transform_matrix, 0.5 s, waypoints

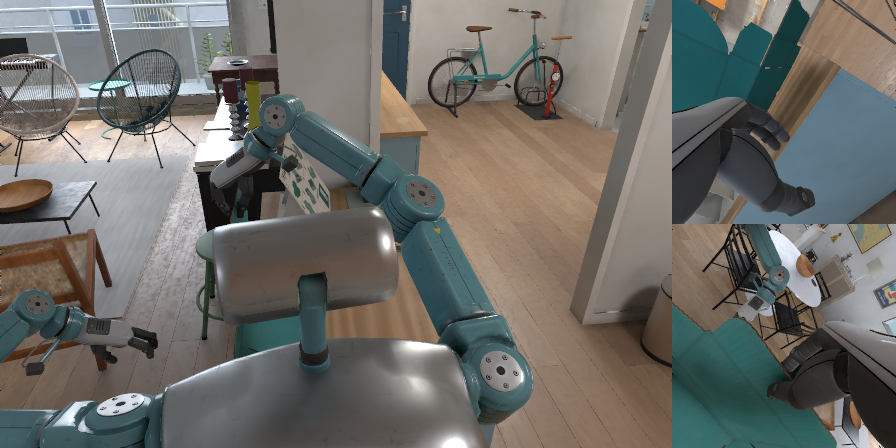R 505 94 1271, 17 0 -98, -1 100 0, 0, tips 16 41 124, 20 53 125, 5 52 126. L 450 343 990, 34 -14 -93, 5 99 -13, 62, tips 15 -8 124, 21 -85 125, 4 -85 125. Base. Camera -375 45 1737, 85 -14 -50, -18 -98 -2
right matrix: -0.985 -0.010 0.173 0.505 -0.010 1.000 0.000 0.094 -0.173 -0.002 -0.985 1.271; gripper: 0.000; thumb: 0.016 0.041 0.124; index: 0.020 0.053 0.125; middle: 0.005 0.052 0.126
left matrix: -0.941 0.048 0.336 0.450 0.000 0.990 -0.141 0.343 -0.339 -0.133 -0.931 0.990; gripper: 0.062; thumb: 0.015 -0.008 0.124; index: 0.021 -0.085 0.125; middle: 0.004 -0.085 0.125
base: 0.000 0.000 0.000

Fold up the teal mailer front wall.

right matrix: -0.985 -0.010 0.173 0.505 -0.010 1.000 0.000 0.094 -0.173 -0.002 -0.985 1.272; thumb: 0.021 0.081 0.100; index: 0.019 0.028 0.111; middle: 0.005 0.036 0.117
left matrix: -0.941 0.048 0.335 0.450 0.000 0.990 -0.140 0.343 -0.339 -0.132 -0.932 0.990; thumb: 0.015 -0.008 0.125
base: -0.032 -0.154 0.093
